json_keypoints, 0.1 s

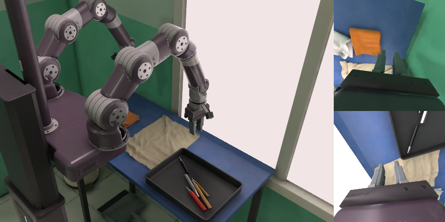R 487 -212 132, 2 0 -100, -99 14 -2, 28. L 521 230 155, 9 0 -100, 100 1 9, 23. Base. Camera -444 -913 1041, 60 56 -58, 69 -72 1
{"right": {"points": [484.8, -211.2, 251.5, 510.8, -214.8, 131.9, 462.9, -208.3, 131.1]}, "left": {"points": [510.8, 229.7, 274.6, 542.7, 230.2, 156.9, 499.5, 229.7, 153.1]}, "base": [0.0, 0.0, 0.000]}

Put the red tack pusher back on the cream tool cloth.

{"right": {"points": [477.7, -218.8, 256.8, 501.4, -223.3, 136.7, 453.8, -215.4, 136.8]}, "left": {"points": [505.7, 242.3, 281.8, 537.2, 243.7, 163.9, 492.3, 243.2, 160.5]}, "base": [0.0, 0.1, 0.000]}
